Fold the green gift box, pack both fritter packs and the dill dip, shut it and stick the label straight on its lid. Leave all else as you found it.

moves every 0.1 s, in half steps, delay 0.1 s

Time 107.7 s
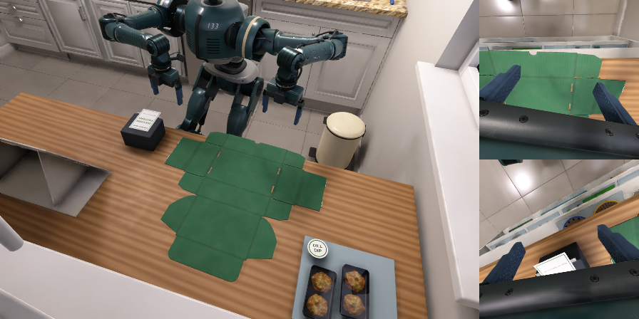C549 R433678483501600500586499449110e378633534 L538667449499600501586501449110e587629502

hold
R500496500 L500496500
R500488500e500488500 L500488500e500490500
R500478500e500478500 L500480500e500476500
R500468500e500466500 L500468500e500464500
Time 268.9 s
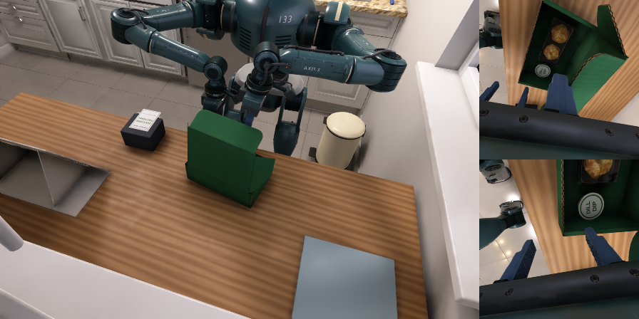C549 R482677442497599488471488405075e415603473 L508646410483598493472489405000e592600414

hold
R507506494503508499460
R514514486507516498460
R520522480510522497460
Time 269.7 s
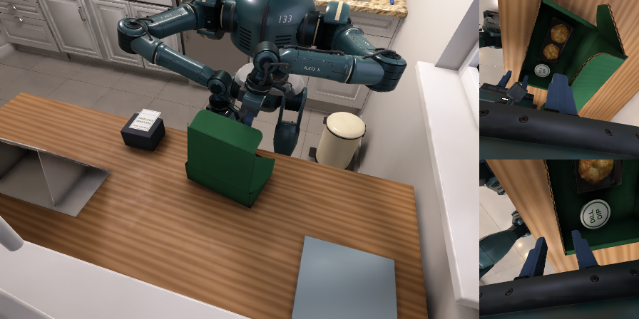C549 R486685437498600497454496411034e420608467 L508646410483598493472488405000e592600414

R502534501
R498518499
hold
hold
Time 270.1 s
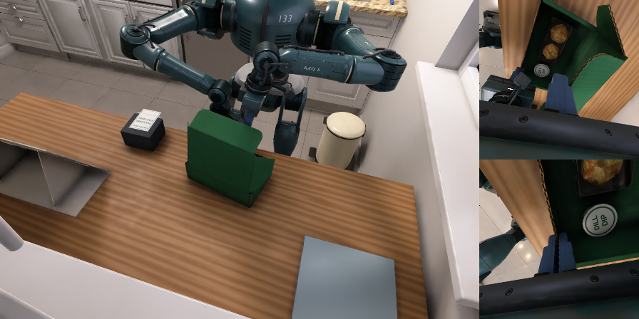C549 R486691437499600497453497412003e421612466 L508646410483598493472488405000e592600414

hold
R501500503 L499500497
R499500504500496500500 L496498494500502500500
R497500509500492500500 L491496488500506500500
R495500513500488500500 L489494483500510500500
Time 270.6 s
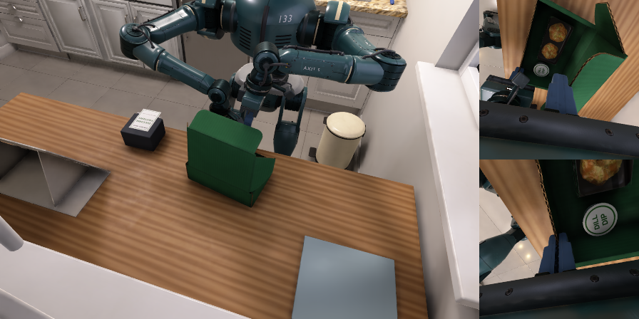C549 R486691437499600497454497411002e421612466 L508646409483598493471488405000e592600414

R493500514500484500500 L489492477500510500500
R492500516500484500500 L489492472
R493500514500486500500 L490490471501498498500
R493500514500486500500 L491490467501492498500
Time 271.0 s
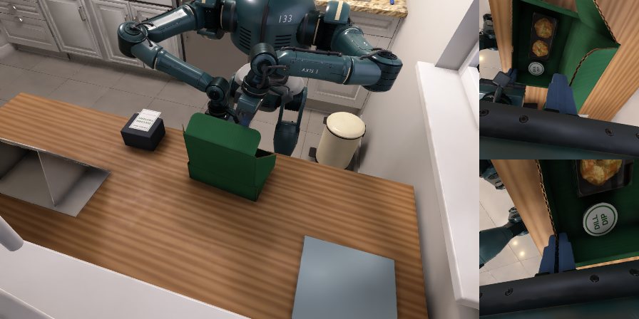C549 R484691440499600497463496407002e419611468 L505644404483598494466489407000e589600414

R496500511500488500500 L489492460503490499500
R497500508500490500500 L488496453503492499500
R499500504 L484502445
L482506440502498501500
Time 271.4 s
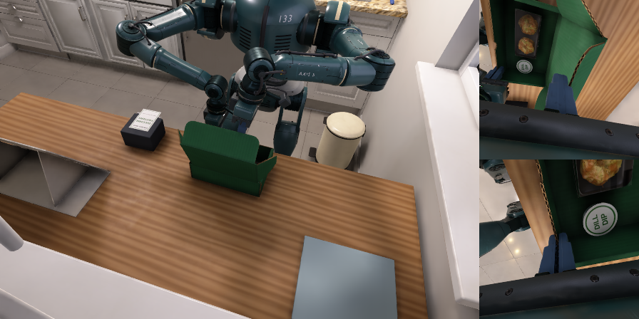C549 R483691442499600496470496405002e418611469 L503642395484599495471491405000e584600414

L482510438503498499500
L482516438
L482522438501500498500
L484522445
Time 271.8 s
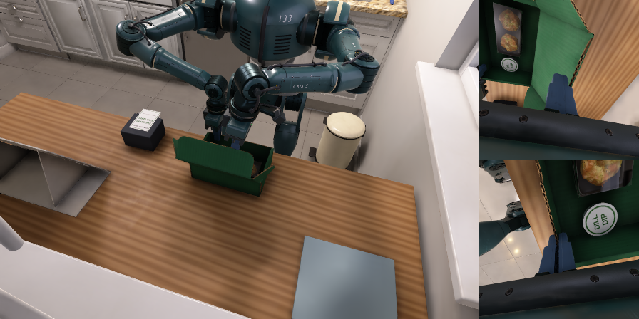C549 R483691442499600496470496405002e417611469 L499645382484599497472493404000e576602414

L492514469500500500500
L502504501
L514490543497500501500e542488496
L523480577495500502500e563480496
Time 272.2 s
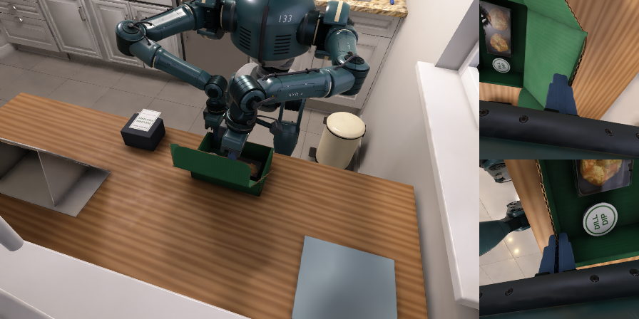C549 R483691442499600496470496405002e417611469 L497647378485599497472493404000e570603414

L527480595e573486499
R500500500500498500540 L527486600497498501500e561488501
R500500500500498500540 L529500600497498503500e552492502
R500500500500498500540 L531514601497500501540
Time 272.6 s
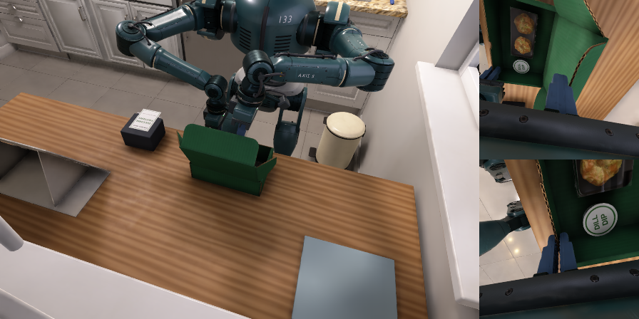C549 R483691442499600496470496405009e417611469 L504643398484598493473489404000e584600414

R500498500500500500540 L538520595497500501540
R498494499500500500540 L550516584496498499540
R499476497497500501540 L576502560498494495538
R498460493495500502534 L600488535498488493540e582486521
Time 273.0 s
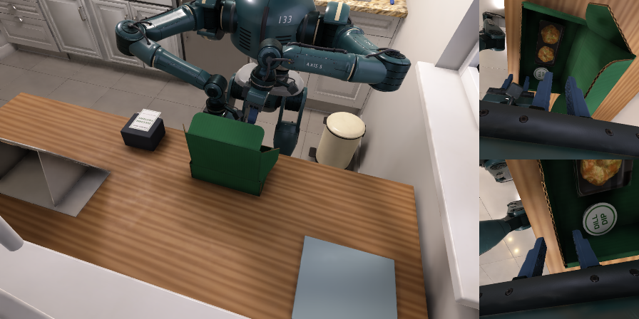C549 R483690442499600496471496404045e417611470 L513647416484598490474486405026e595600415

R495456483492500504500 L616484509501482496540e603492534
R494462476492500504500 L618486492504478500540e612504543
R494474476495500502500 L595492484506478502532e593510543
R494486483497500501500 L568494482505482504500
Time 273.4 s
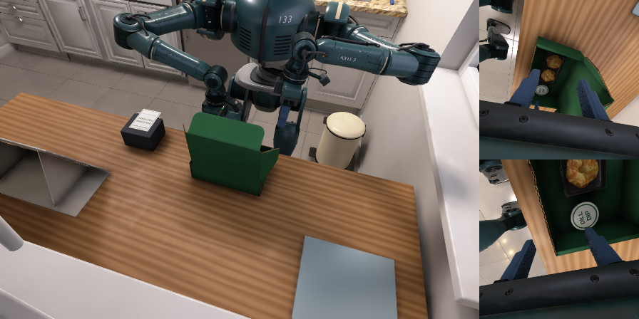C549 R482681439497600491471491405075e417606470 L537644418487599489487487402062e615599422

L536496488
R499498497
hold
hold
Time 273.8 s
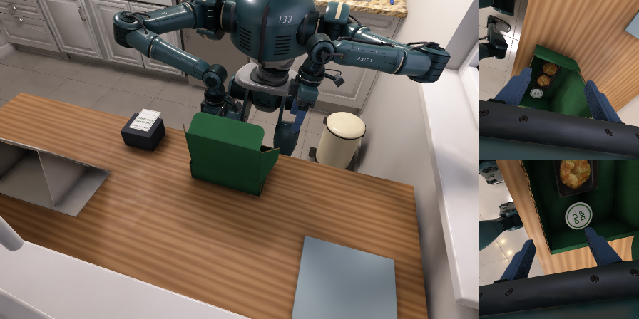C549 R482680437497599490471490405075e417605471 L543644416486598490492488401080e625601427

hold
hold
hold
R502502501
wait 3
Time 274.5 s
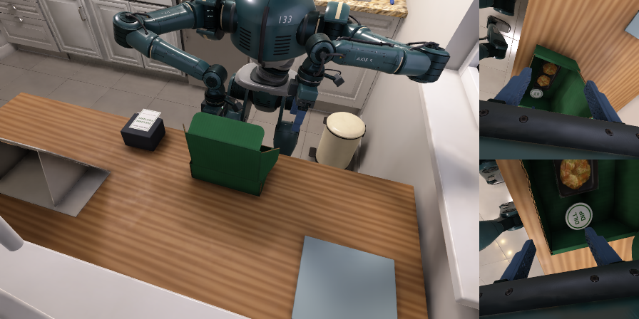C549 R482680437497599490471490405075e417605470 L543644416486598490492488401080e625601426

R496502488
R492504476
R489508460503502499500
R486516452505502498500
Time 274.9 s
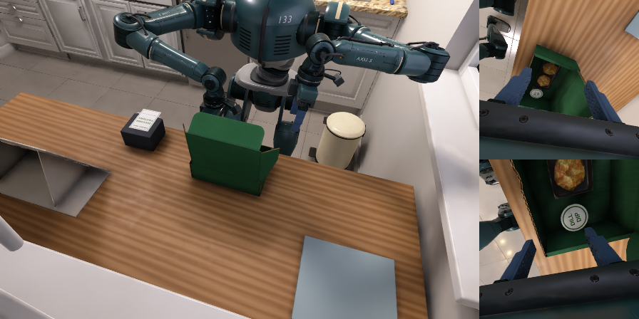C549 R481681434497600491471490405075e417605470 L543644416486598490492488401080e625601426

R487536459e514514486
R492556476
R496564488500500500500
R498564493
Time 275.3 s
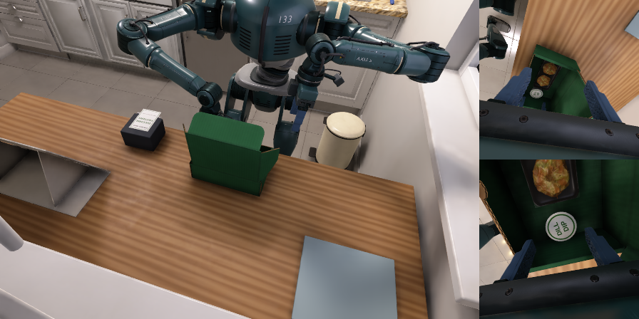C549 R479690426498600493470493405075e419609468 L543644416486598489492488401080e625601426

R500556496
R499544497
R501530498
R498522499
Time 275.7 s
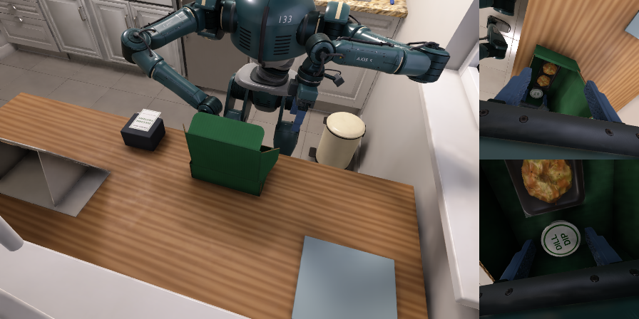C549 R478701425498600493470493405075e421616466 L543644416486598490492488401080e625601426

hold
R500502500
hold
R500500500500498500497
R500500500500498500497
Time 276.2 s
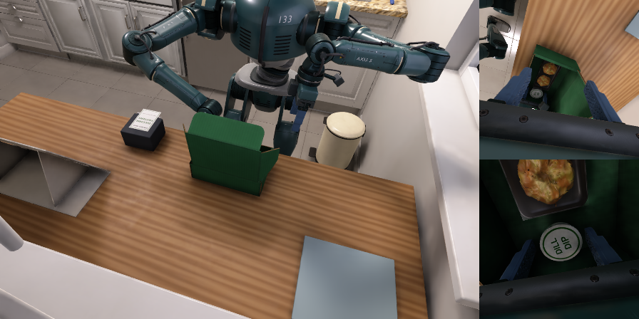C549 R478703425498600493470493405075e421617466 L543644416486598490492488401080e625601426

R500500500500500500497
R500500500500502500497
R500500500500500500497
R500500500500500500497
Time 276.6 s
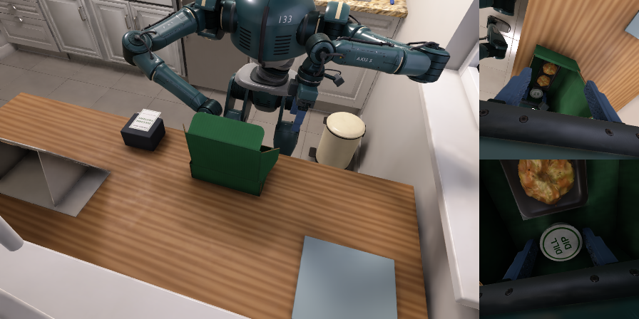C549 R478703425498600493470493405069e421617466 L543644416486598490492488401080e625601426

R500500500500500500497
R500500500500500500497
R500500500500500500497
R500500500500500500497
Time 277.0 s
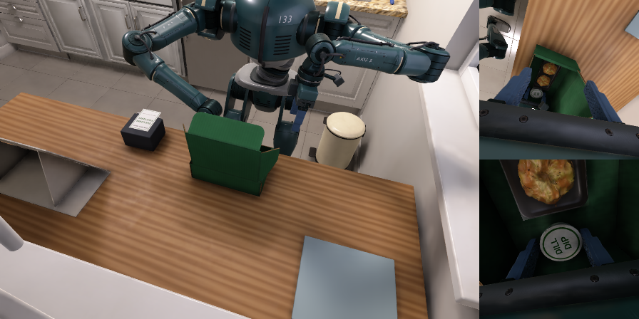C549 R478703425498600493470493405063e421617466 L543644416486598490492488401080e625601426

R500500500500500500497
R500500500500500500497
R500500500500500500497
R500500500500500500497
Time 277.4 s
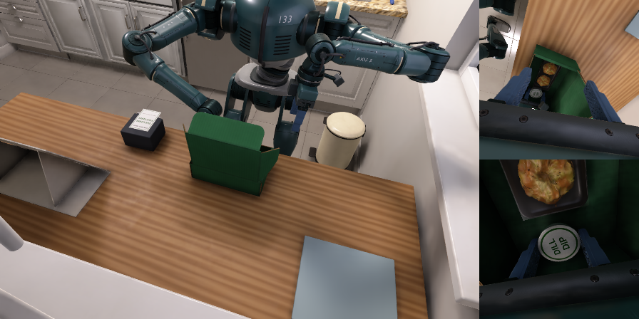C549 R478703425498600493470493405057e421617466 L543644416486598490492488401080e625601426

hold
R500500500500500500497
R503500499500500500497
R503498499500500500497
R505496498500500500497
R508496496500500500497
R510498497500500500497
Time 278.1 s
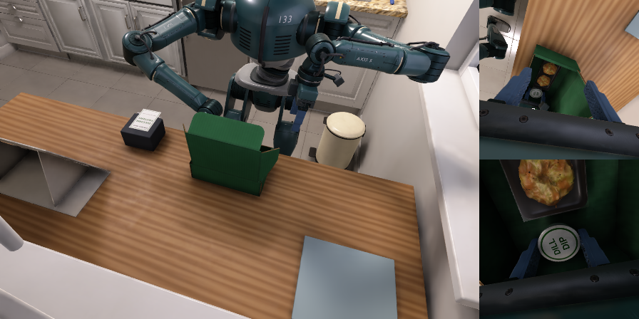C549 R479703425498600493470493405057e422617466 L543644416486598490492488401080e625601426

R514500497500500500497
R511502498500500500497
R505504498500500500497
R500504500500500500519
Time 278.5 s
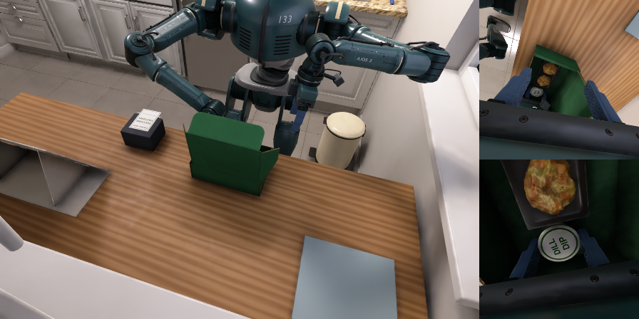C549 R481703424498600493470493405057e423618464 L543644416486598490492488401080e625601426

R500502500
hold
hold
hold
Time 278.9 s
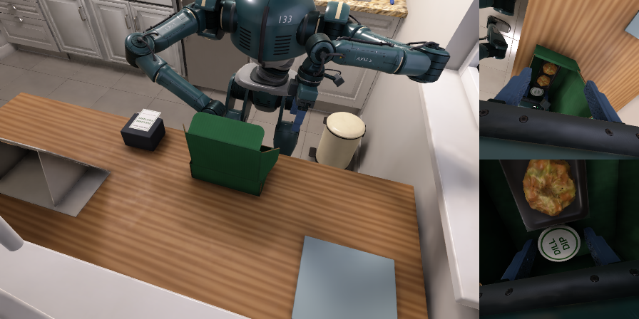C549 R481703424498600493470493405076e424618464 L543644416486598490492488401080e625601426

hold
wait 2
R499480502
R500460504
R500434506
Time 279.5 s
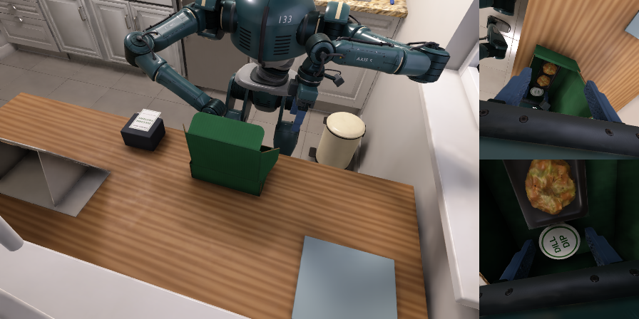C549 R481700425498600493470493405076e423617464 L543644416486598490492488401080e625601426

R498418510500500500505
R492410516500494500500e477444521 L499500497500502500500
R481408523498486499500 L496498492500506500500
R463406531494472498500 L489494479500522500500
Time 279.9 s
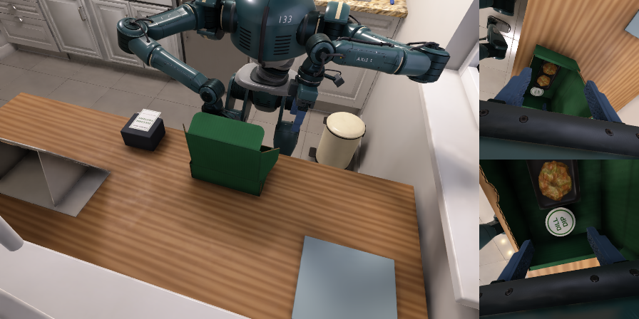C549 R480683427499600492473492404081e420608467 L543644415486598490491488401080e624601426

R447404540492460497500 L481492465500538500500
R436402536492452497500 L474490456497548501500
R433404525492450497500 L473488452497550501500
R433406507494448498500 L474488450497552501500
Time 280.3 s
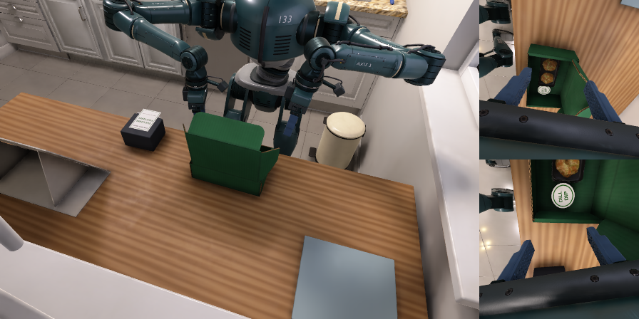C549 R469662435504599487502486401081e408599483 L538642408483598494464488407080e621602424

R434408488497448497500 L473488447497554501500
R447422459500454496500 L472488449497554501500
R464438431502462494500e514480480 L472488449497552501500
R482456404505468493500 L472488449497552501500e457492484
